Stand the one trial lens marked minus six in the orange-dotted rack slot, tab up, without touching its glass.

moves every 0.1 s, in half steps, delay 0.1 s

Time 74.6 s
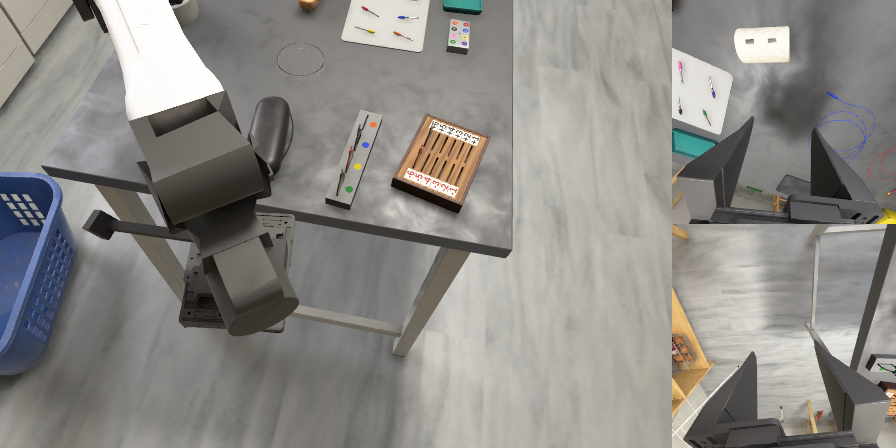C560 R471630302499600501503499600075 L525631532500600498500502600075

hold
R508504499500496500500
R523510499501490501493
R540512506503482503500
R562512520506472502485
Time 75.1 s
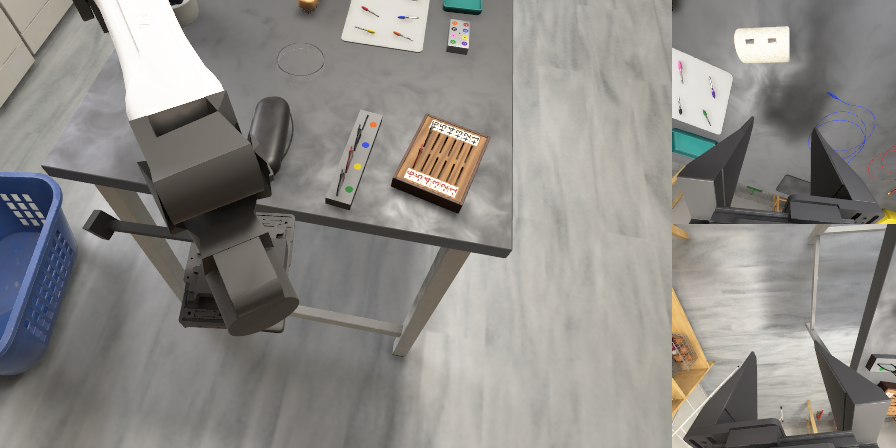C560 R471630302499600501502499600068 L525631532500600498500502600075

R588510533506462502500
R607506542504454504492
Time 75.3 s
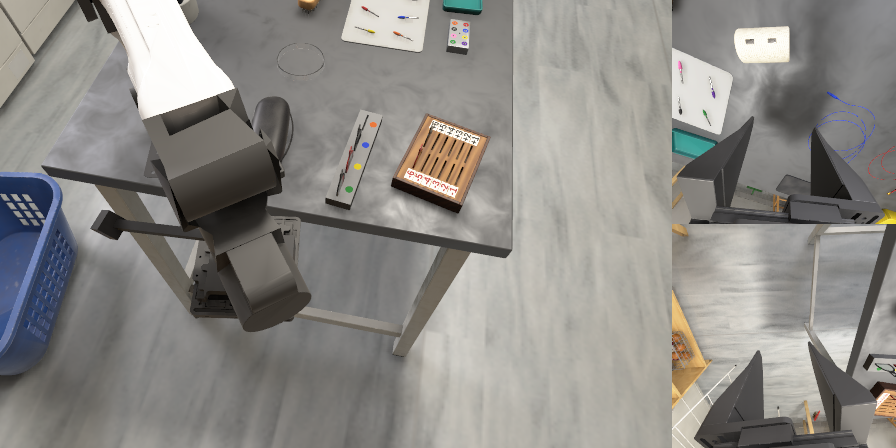C560 R475631304498600502496498600060 L525631532500600498500502600075

R624502554503446503500
R634500566500440503490
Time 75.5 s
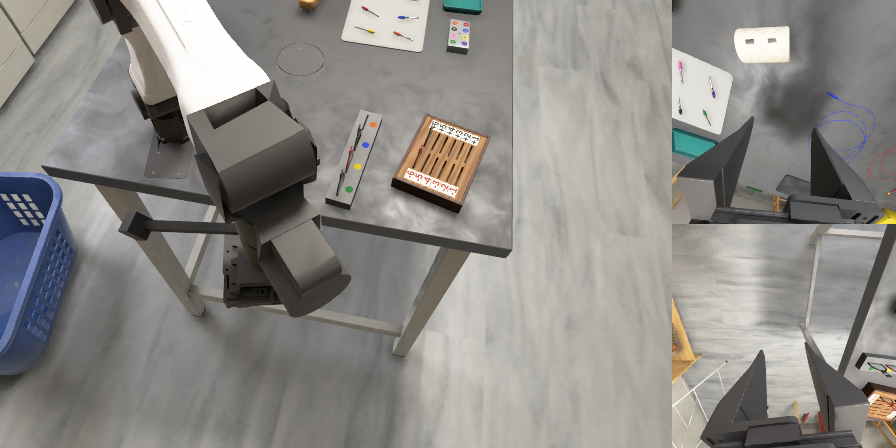C560 R484632307498600502486498599052 L525631532500600498500502600075

R637504581500436506500
R636508594500432506491
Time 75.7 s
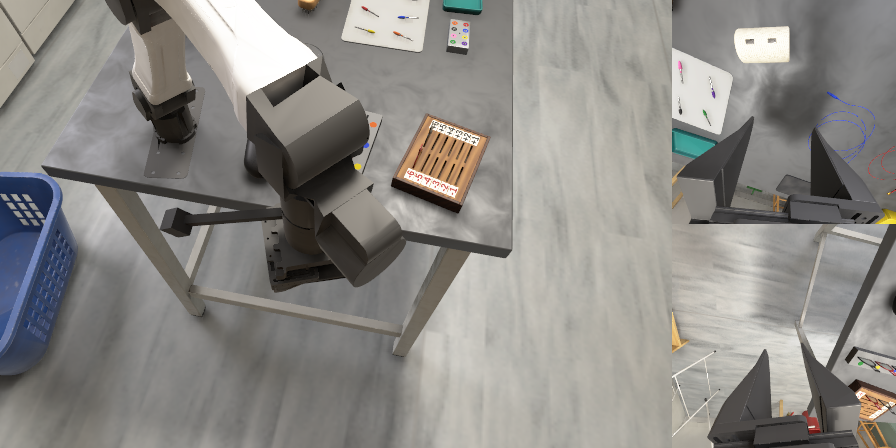C560 R494631312499600501471499596042 L525631532500600498500502600075

R641514604497432503500
R645520610494430500493
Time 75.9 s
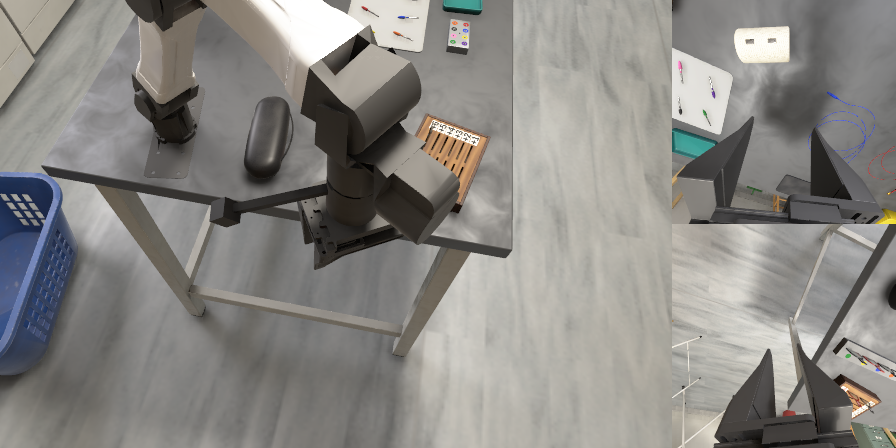C560 R506632319499600500456499590033 L525631532500600498500502600075

R642520621494432498500
R635516628493432496495
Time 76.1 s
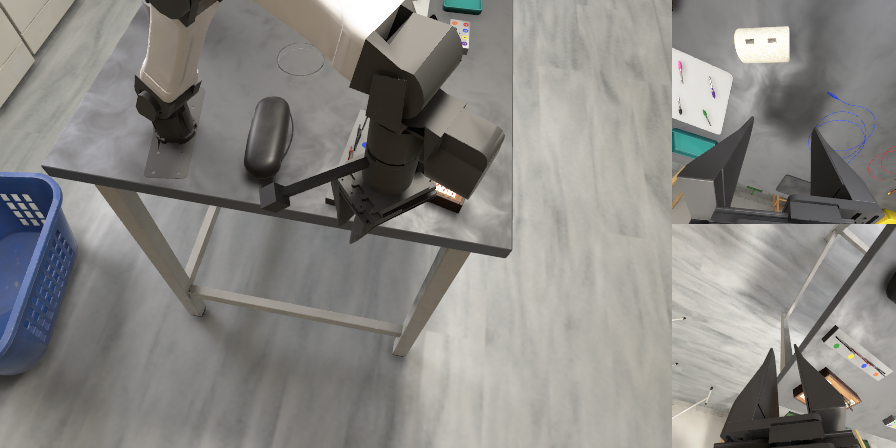C560 R516633329499600500441499581026 L525631532500600498500502600075

R621514632493436496500
R607516630494440498500
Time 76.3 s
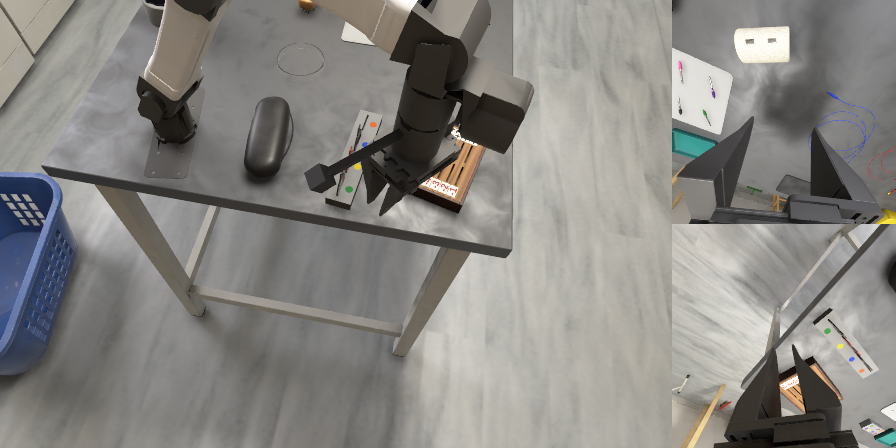C560 R525634339499600500428499570021 L525631532500600498500502600075

R585514621496448499500
R559514606496454504500
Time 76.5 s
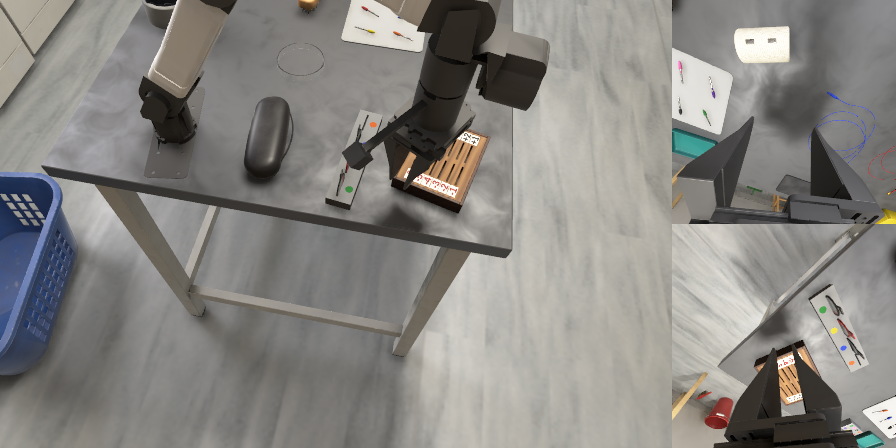C560 R533635350500600499419500558021 L525631532500600498500502600075

R539518583496464504500
R529526561496472504497
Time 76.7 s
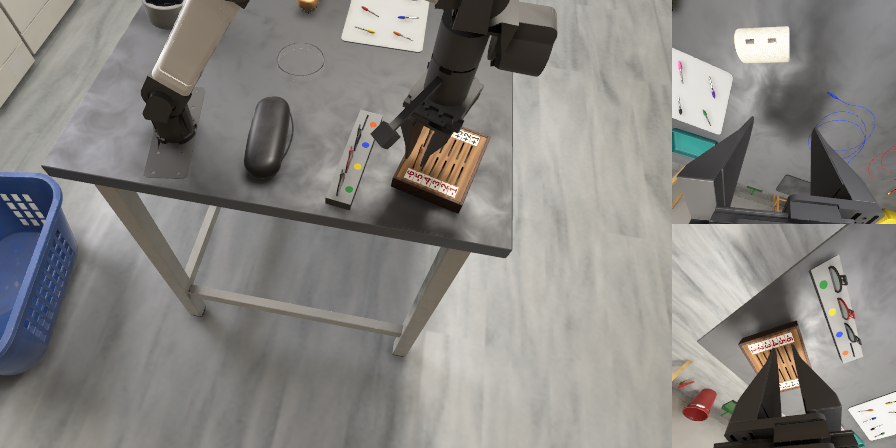C560 R537636359500600500413500549021 L525631532500600498500502600075

R521530537496482502500
R514530518496488502500
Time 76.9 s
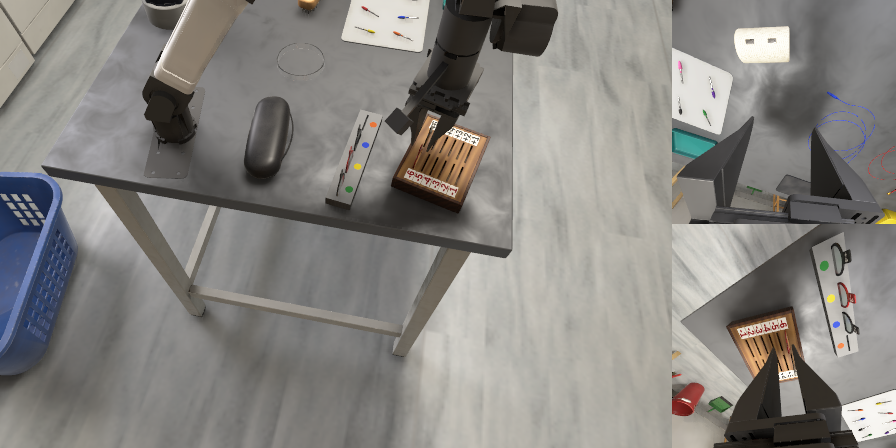C560 R538636364499600500410500543018 L525631532500600498500502600075

hold
hold
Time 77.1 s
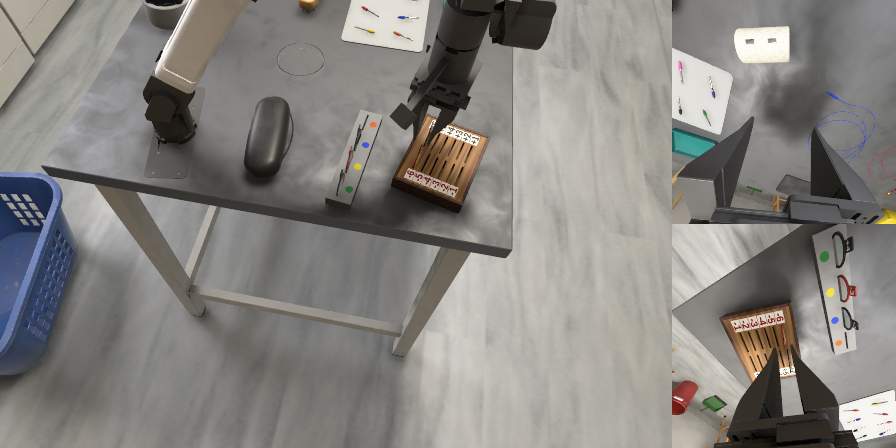C560 R539637366500600500409500542018 L525631532500600498500502600075

hold
R503522500
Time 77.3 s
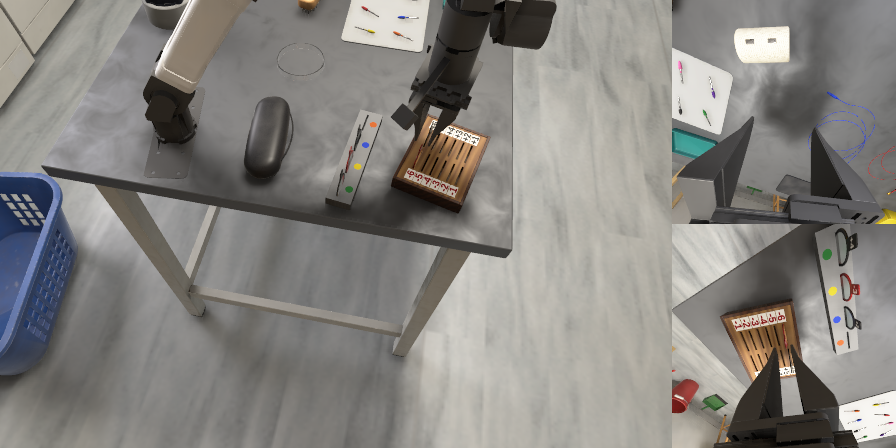C560 R540637366500600499409500542018 L525631532500600498500502600075

hold
hold
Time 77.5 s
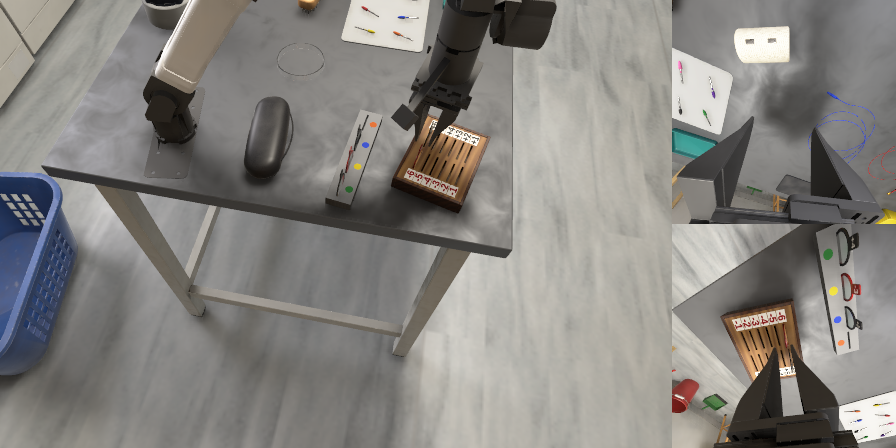C560 R540637366500600499409500542018 L525631532500600498500502600075

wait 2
R507528507497498500500
R512538511497502497500
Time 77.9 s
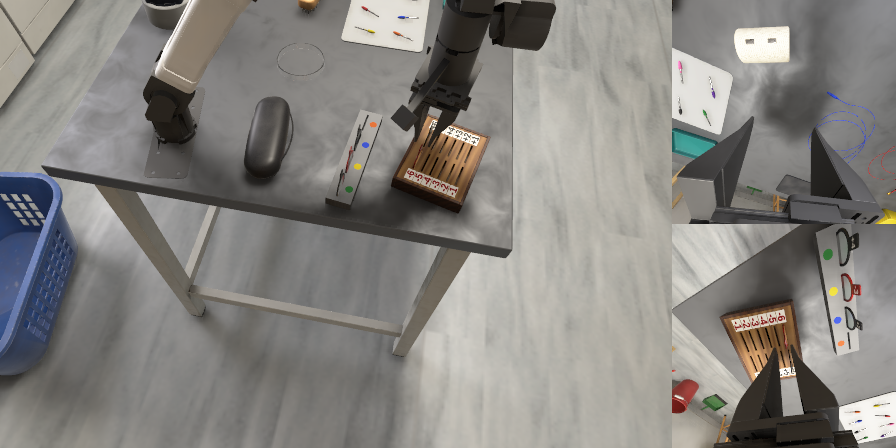C560 R539638366500600499409500542018 L525631532500600498500502600075

R511546512
R508550512
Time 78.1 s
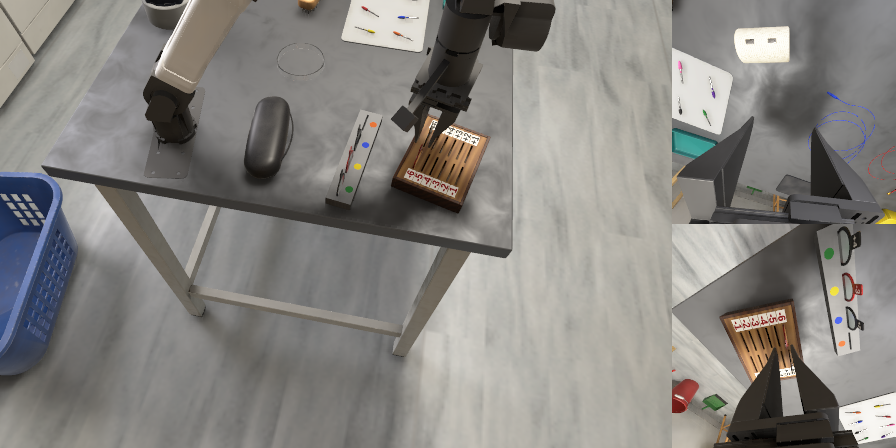C560 R540639366500600499409501541018 L525631532500600498500502600075

R505546510499502499500
R500540506499502501500
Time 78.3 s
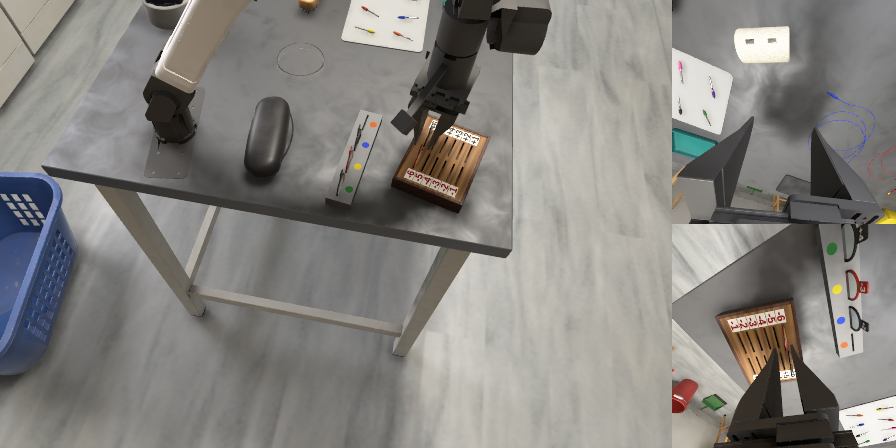C560 R540642367500600499409501541018 L525631532500600498500502600075

hold
R503524503
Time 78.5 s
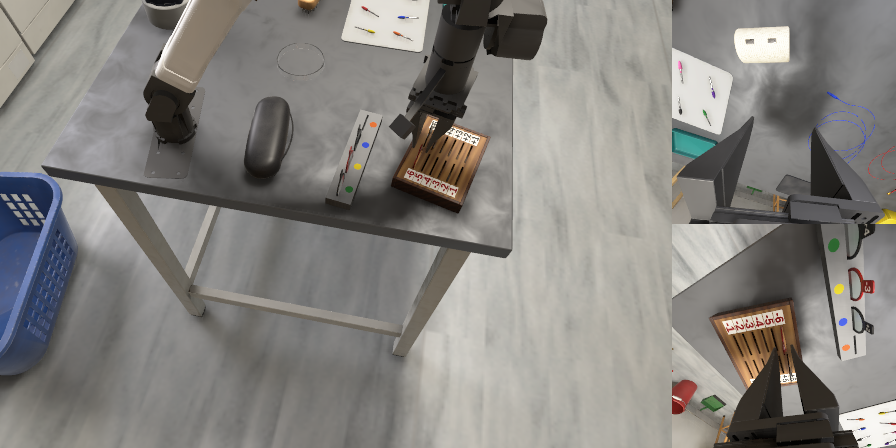C560 R540643367500600499409501542018 L525631532500600498500502600075

hold
hold
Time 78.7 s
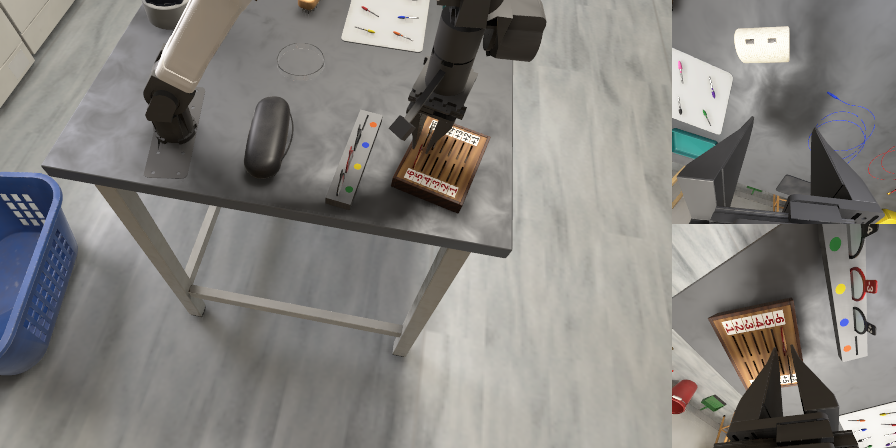C560 R540643367501600499409501542018 L525631532500600498500502600075

hold
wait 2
R497520503497502503482
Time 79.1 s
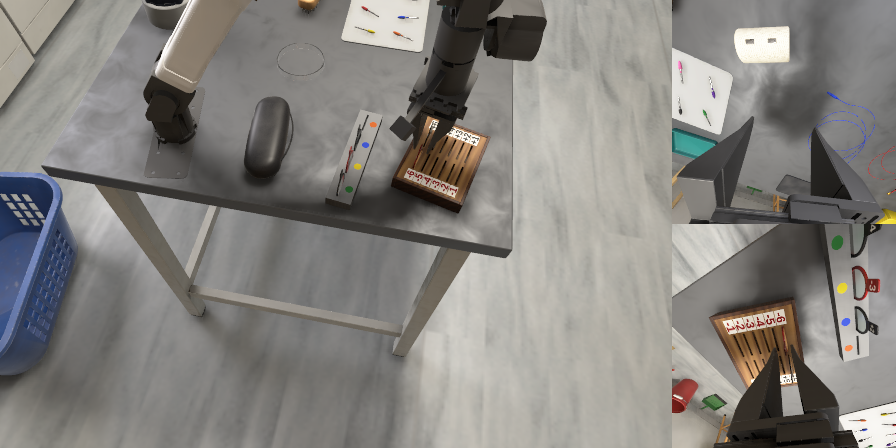C560 R540644367501600499409501542018 L525631532500600498500502600075

hold
hold
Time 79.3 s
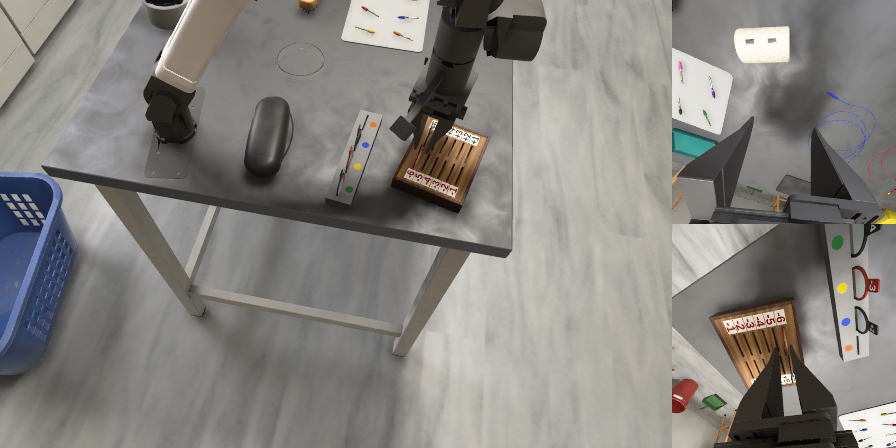C560 R540644367501600499409501542001 L525631532500600498500502600075

hold
R495508503499502504500
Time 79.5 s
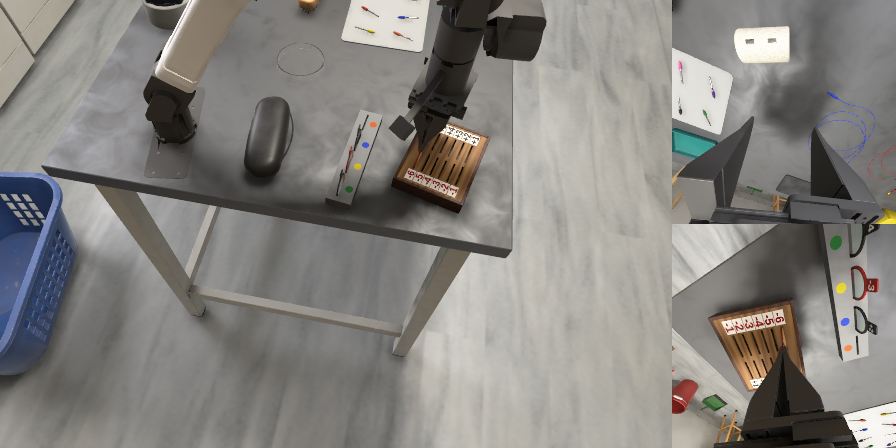C560 R540644367501600499409501542000 L525631532500600498500502600075

R487484502498502509500
R485464502499502510500
R487448502
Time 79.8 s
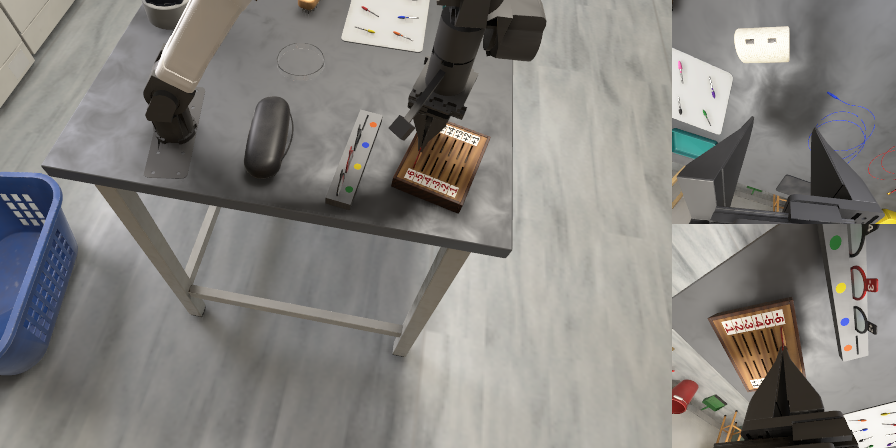C560 R539643367500600499409500542000 L525631532500600498500502600075

R486440509499500504500
R473446521497500500500
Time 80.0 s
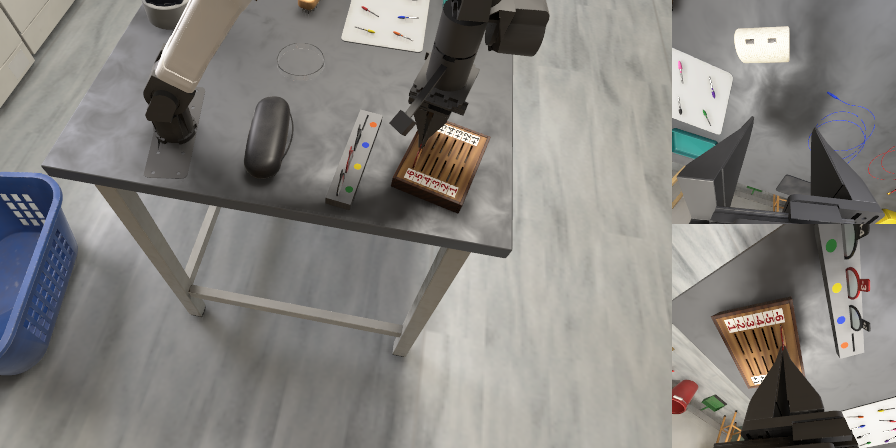C560 R540639367500600499409501542000 L525631532500600498500502600075

R459458546500496497500
R449464578502492491500
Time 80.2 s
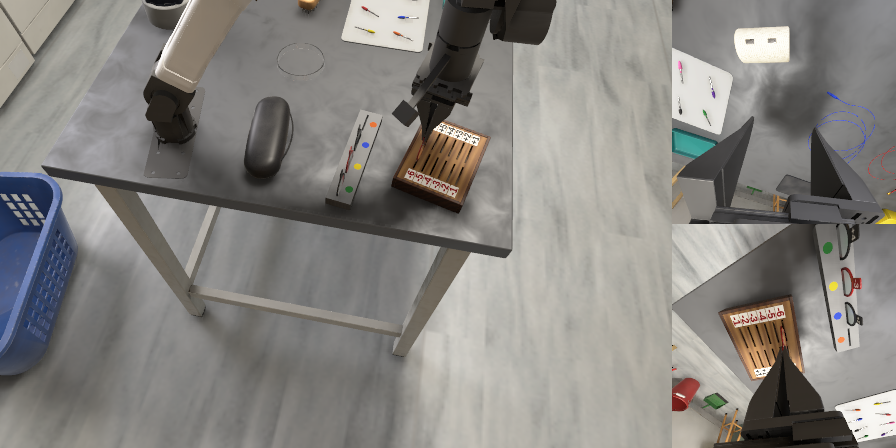C560 R539637368500600499409500542000 L525631532500600498500502600075

R435470597503488487500
R428482602505488486500
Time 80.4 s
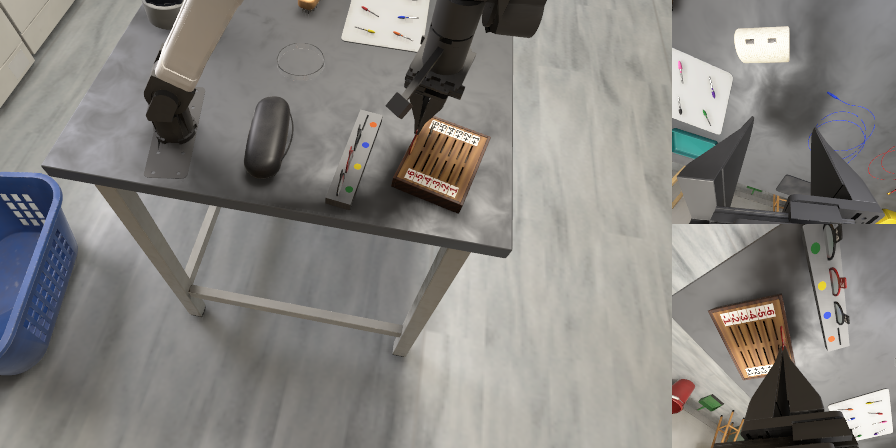C560 R534635373499600500408499539000 L525631532500600498500502600075

R427498588505488488500
R437510565505492491500
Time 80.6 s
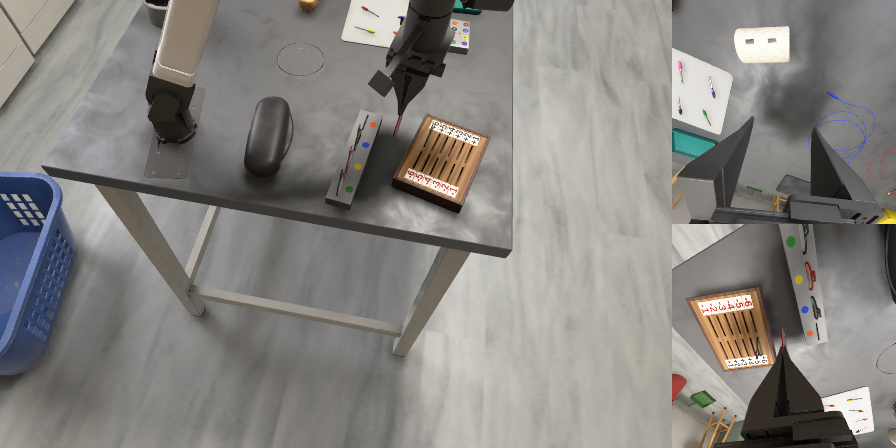C560 R528634381500600500406500534000 L525631532500600498500502600075

R456512544504496493500
R477510525
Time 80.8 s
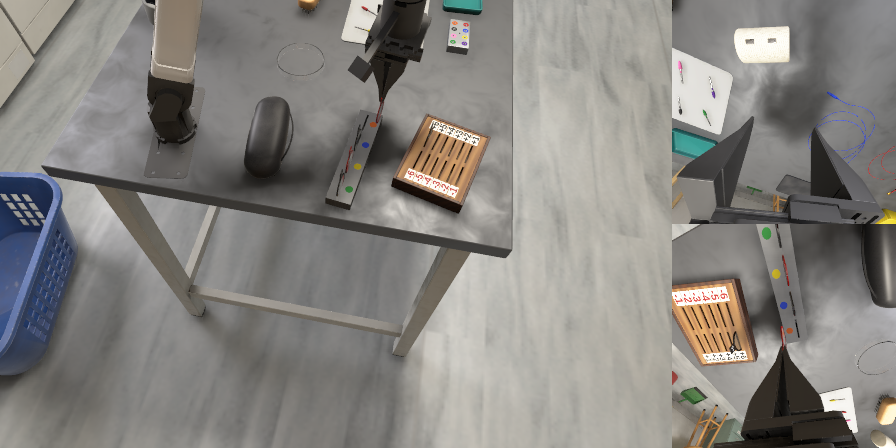C560 R522635386499600500405499531000 L525631532500600498500502600075

R493506517504502493500
hold
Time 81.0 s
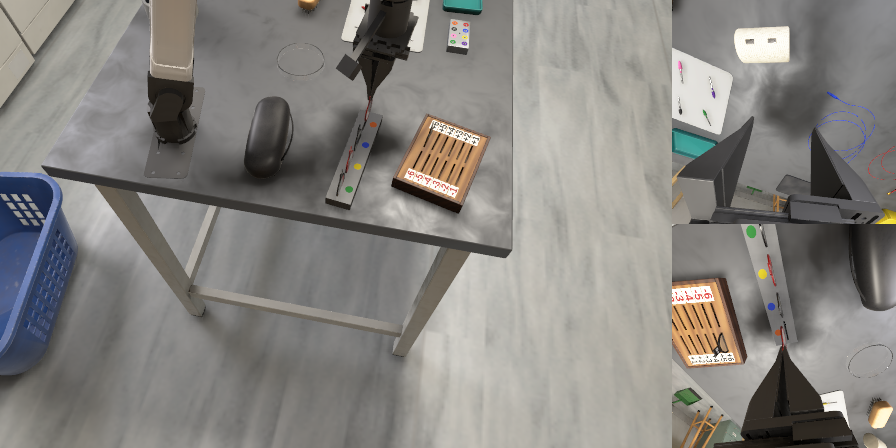C560 R519637387499600500405499530000 L525631532500600498500502600075

hold
hold
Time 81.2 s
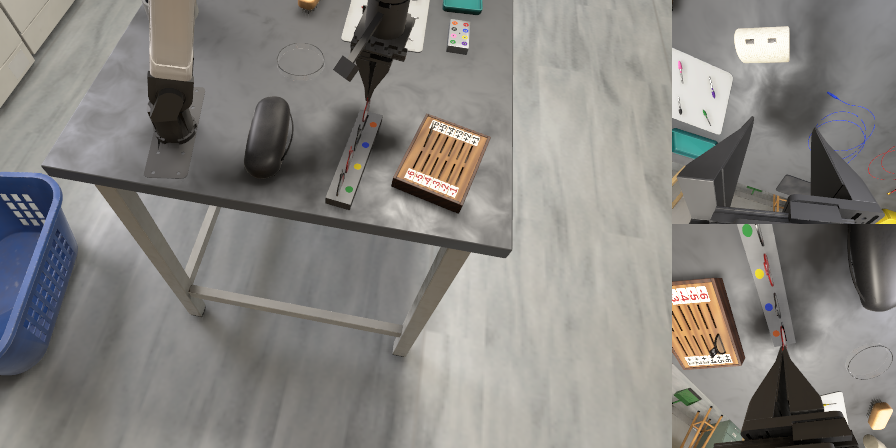C560 R520637387499600500405499530000 L525631532500600498500502600075

hold
hold
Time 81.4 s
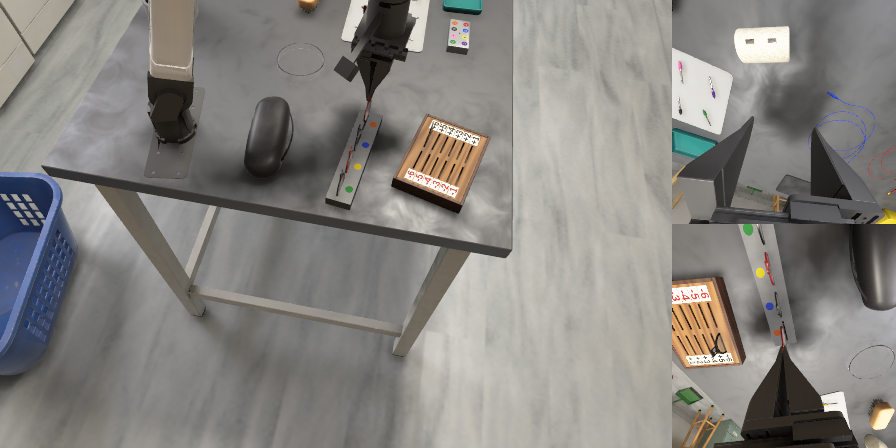C560 R520637387500600500405500530000 L525631532500600498500502600075

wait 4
R501500508
R502506507504500496500
R499510507
R499510507
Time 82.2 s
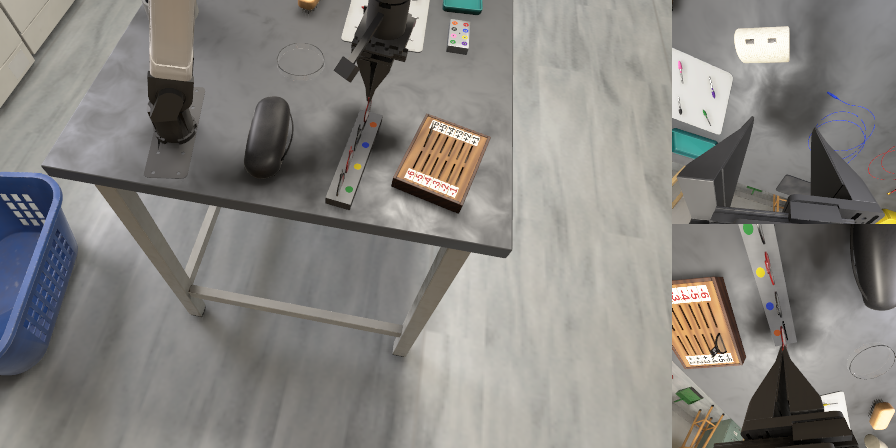C560 R520638387499600500405499530000 L525631532500600498500502600075

R499510507
R502508507
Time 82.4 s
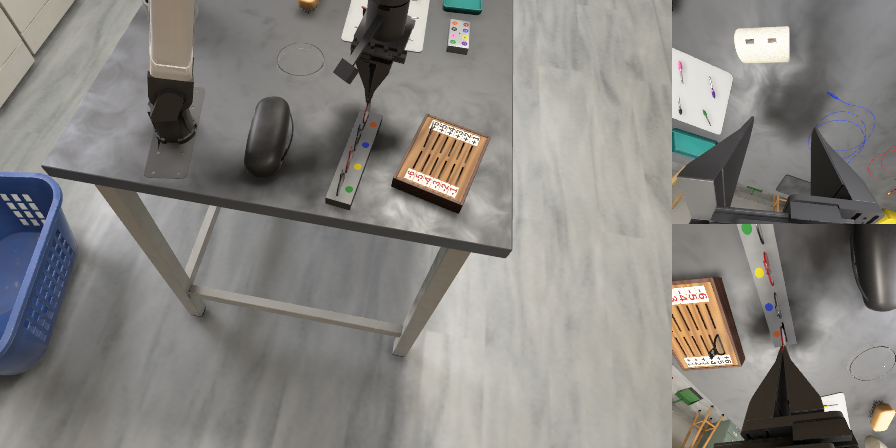C560 R519639387499600500405499530000 L525631532500600498500502600075

R503506508
R503506508
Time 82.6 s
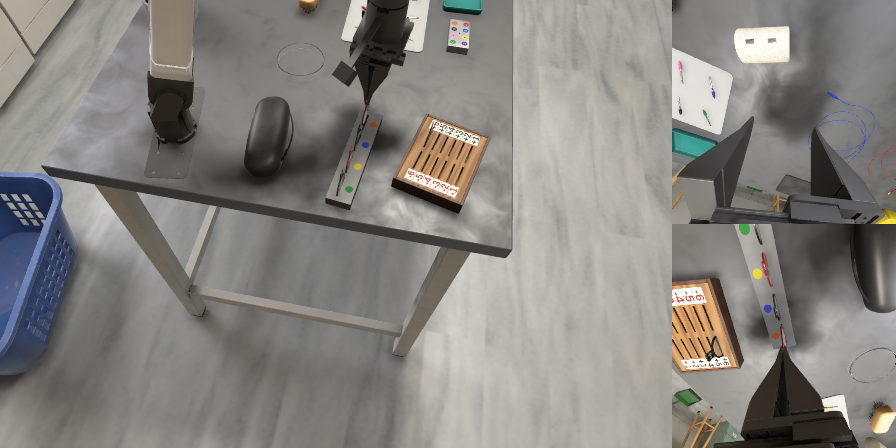C560 R519639387499600500405499530000 L525631532500600498500502600075

R503508508502500494500
R503510508
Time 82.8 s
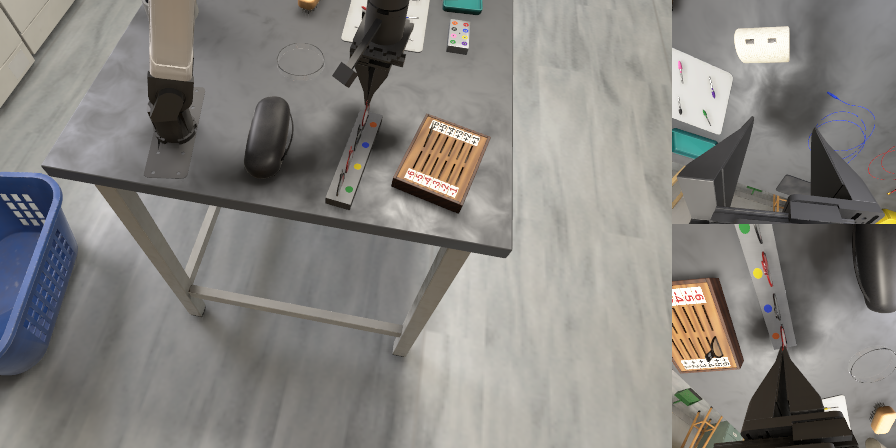C560 R519640387499600500405499530000 L525631532500600498500502600075

R503512508504500493500
R503516508
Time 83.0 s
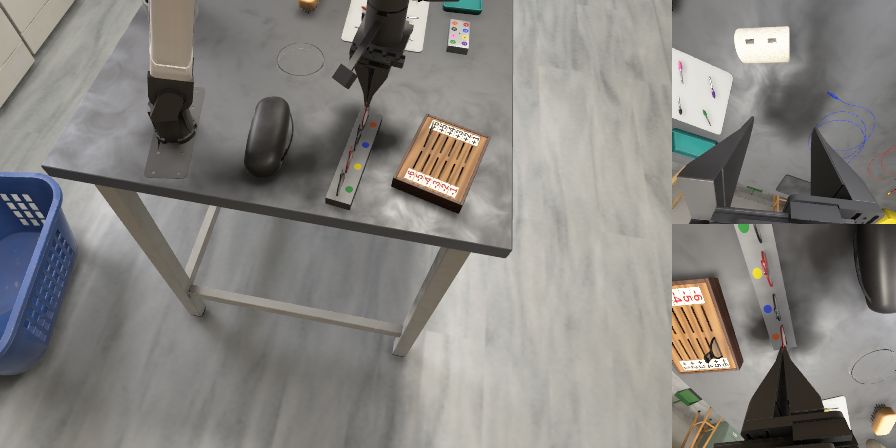C560 R519640387499600500405499530000 L525631532500600498500502600075

R503518508
R506516508
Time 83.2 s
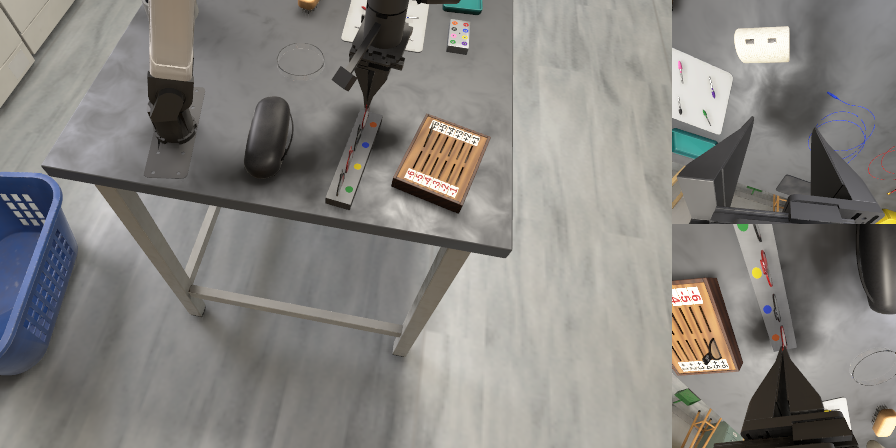C560 R519642387500600500405500530000 L525631532500600498500502600075

R506512508
hold
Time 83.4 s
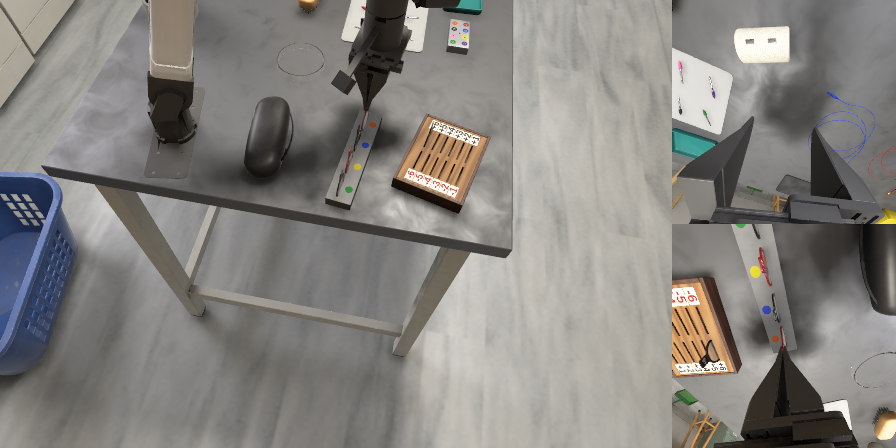C560 R519643387500600501405500530000 L525631532500600498500502600075

R505506507502500494500
hold
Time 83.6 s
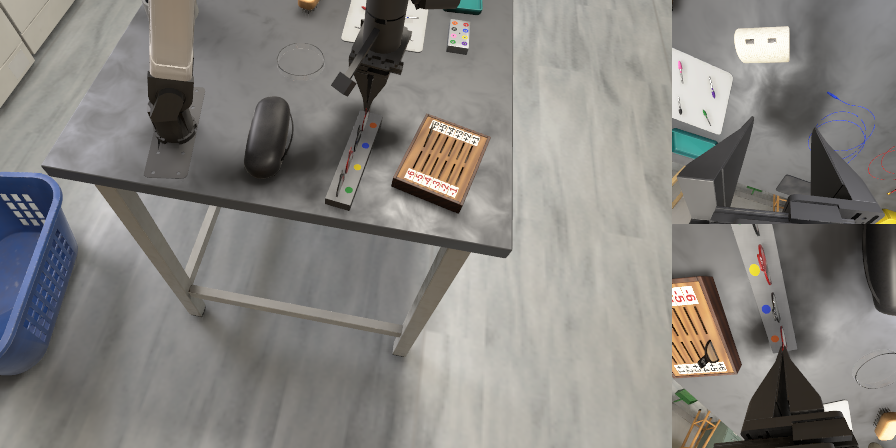C560 R519643387501600501405500530000 L525631532500600498500502600075

R502502507
hold
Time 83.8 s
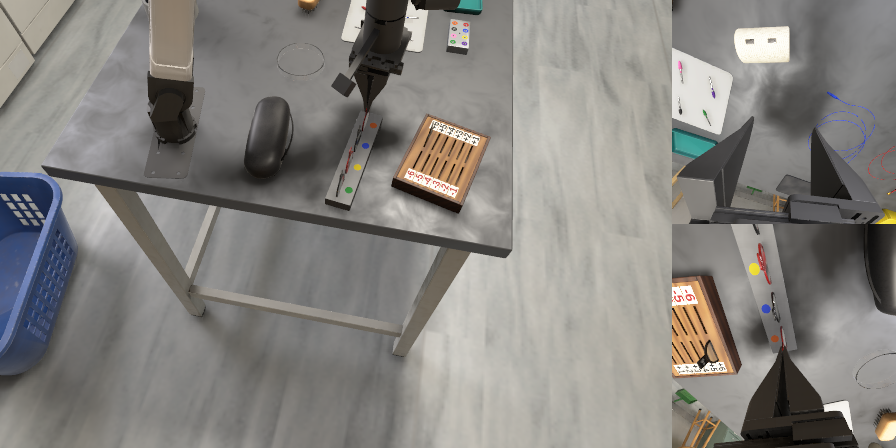C560 R520644387501600501405500530000 L525631532500600498500502600075

hold
hold
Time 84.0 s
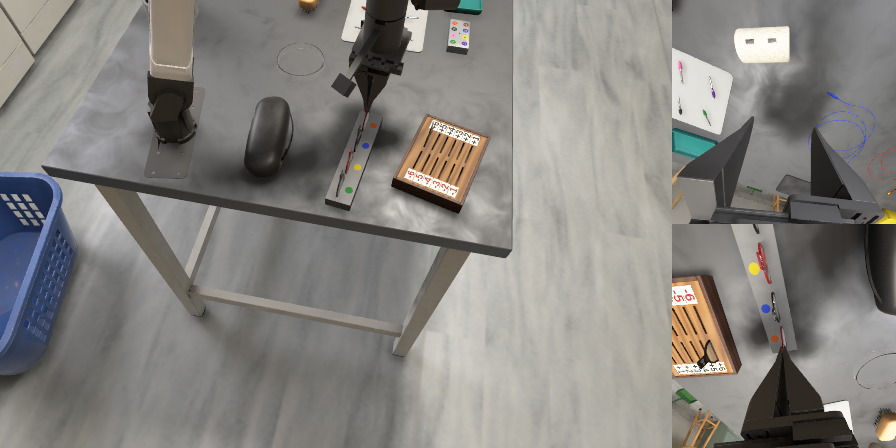C560 R520644387501600501405501530000 L525631532500600498500502600075

R500496506501500496518
R498488506501500496522
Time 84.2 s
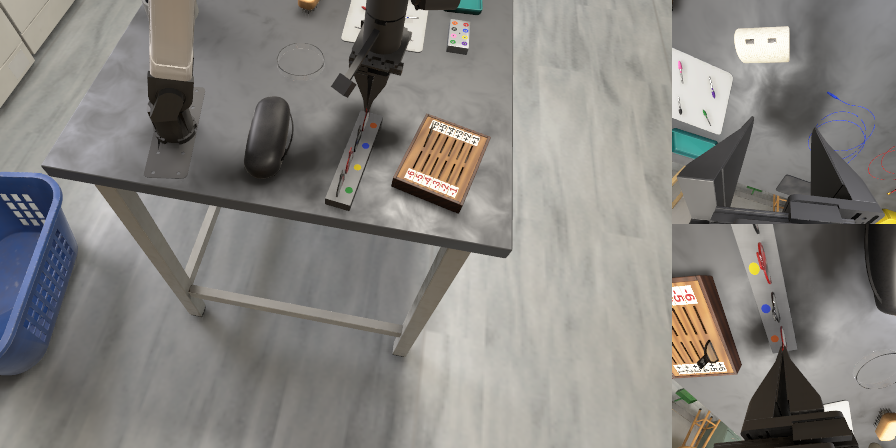C560 R520644387501600501405501530001 L525631532500600498500502600075

R490476505501500501500
R482460502499500507511
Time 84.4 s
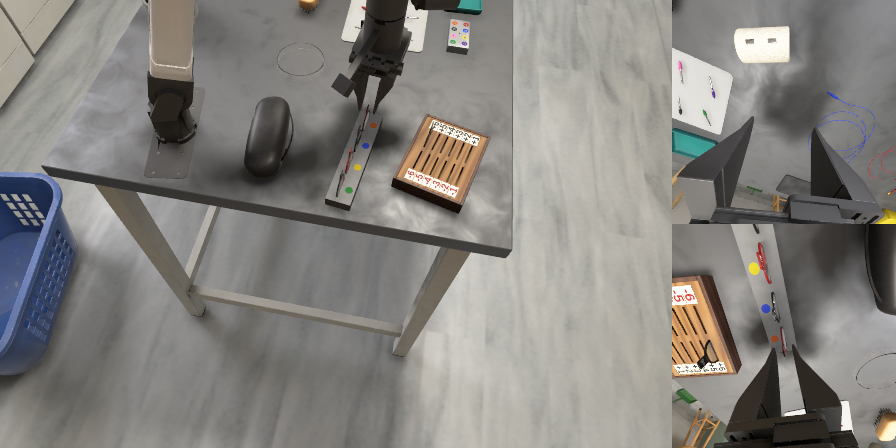C560 R520644387501600501405501530022 L525631532500600498500502600075

R477440501499500510500
R482420502499500510512
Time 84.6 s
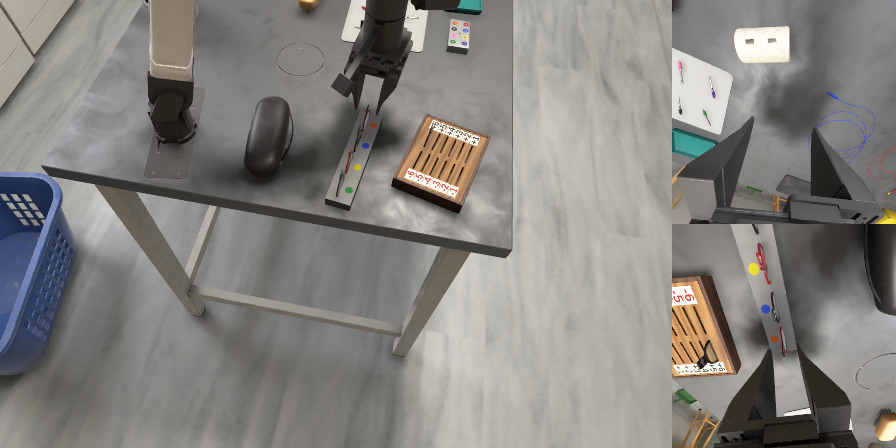C560 R518643387499600501405499530033 L525631532500600498500502600075

R488410505500500506500
R489410506500500503500
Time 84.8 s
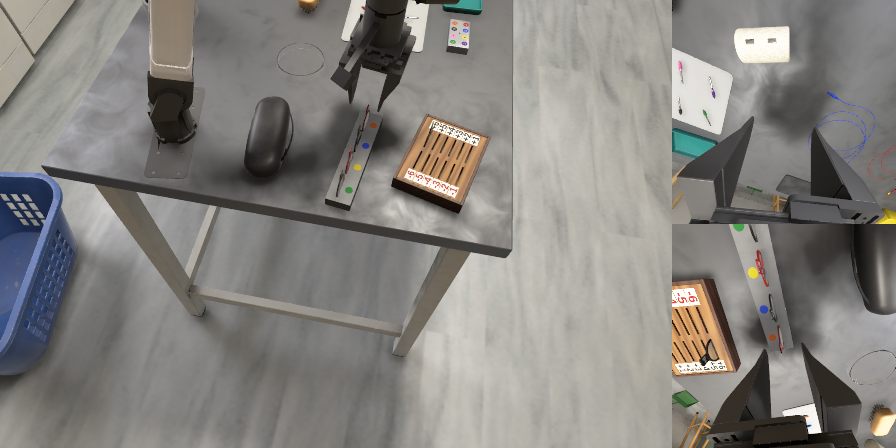C560 R519638387498600500405498530045 L525631532500600498500502600075

R492422506500500500500
R498434506501500499500
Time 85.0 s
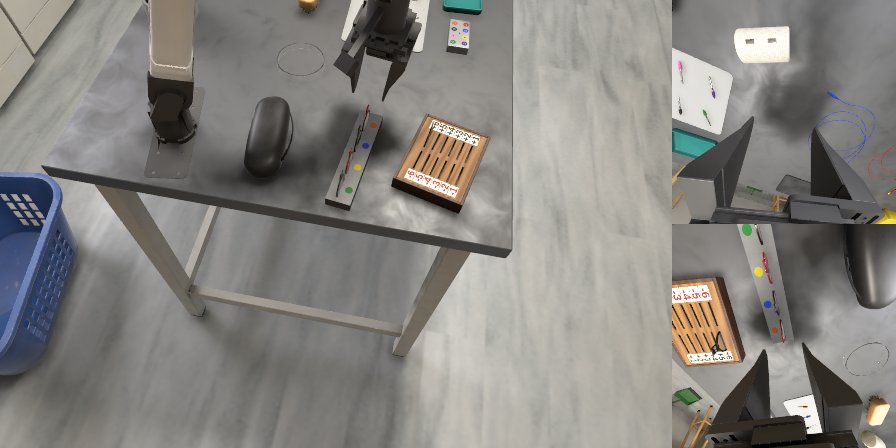C560 R519633387498600500405498530045 L525631532500600498500502600075

R498452506
R495466506501502499500
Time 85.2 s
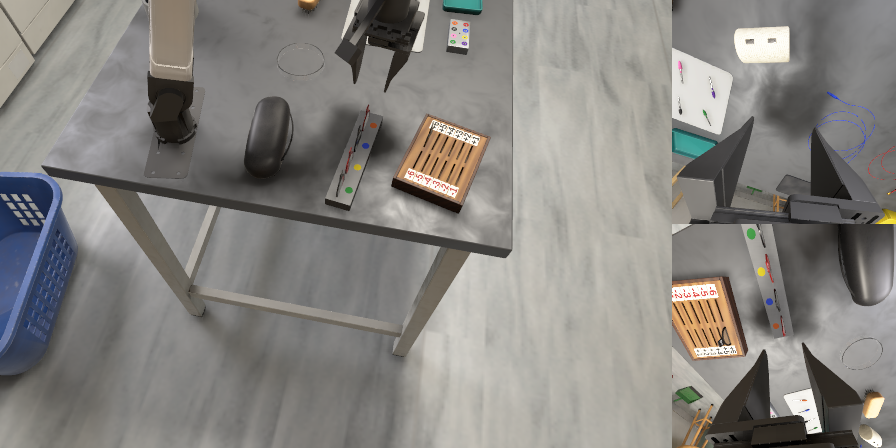C560 R520629387498600501405498530045 L525631532500600498500502600075

hold
hold
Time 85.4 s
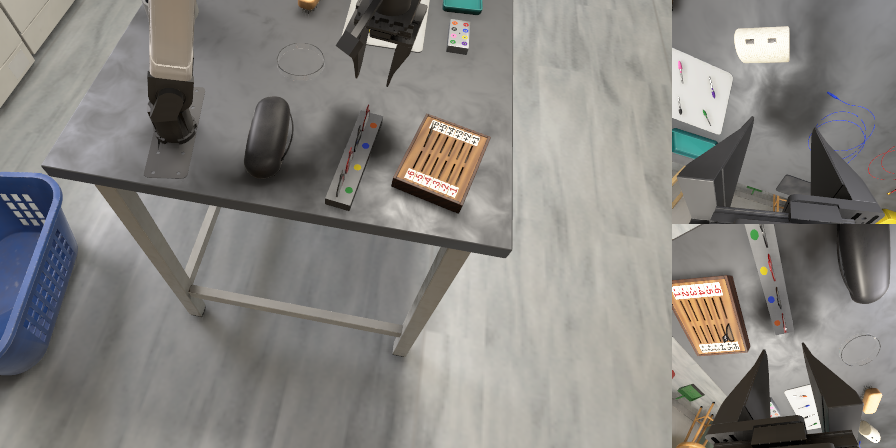C560 R520628387499600501405499530045 L525631532500600498500502600075

hold
hold
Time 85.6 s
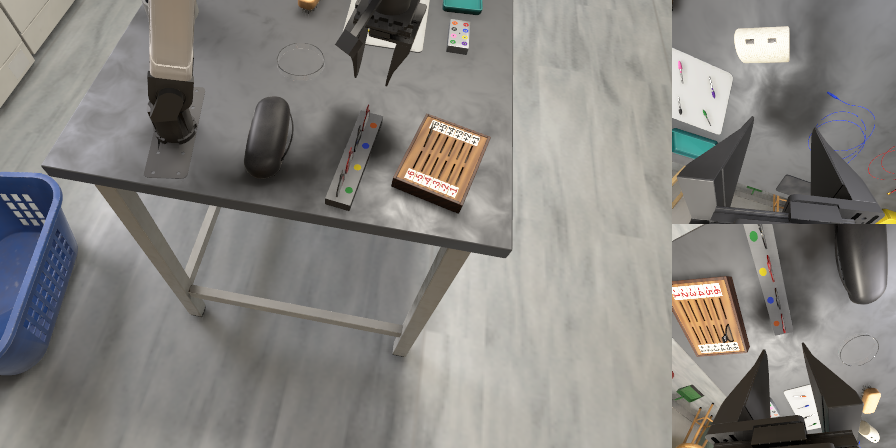C560 R519628387498600501405498530045 L525631532500600498500502600075

hold
R498484506
